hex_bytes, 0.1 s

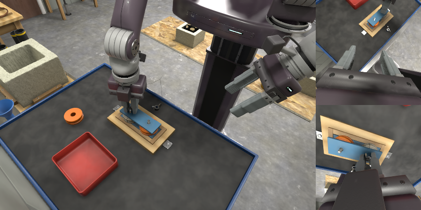R -75 466 393, 0 100 1, -98 0 19, 17. L 189 338 316, -62 79 4, 7 1 100, 65. Base. Camera 532, 1 75 66, 100 -2 0

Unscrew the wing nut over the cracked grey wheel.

7FD7FC7FF800808542FD88008008008008008004EF800800800
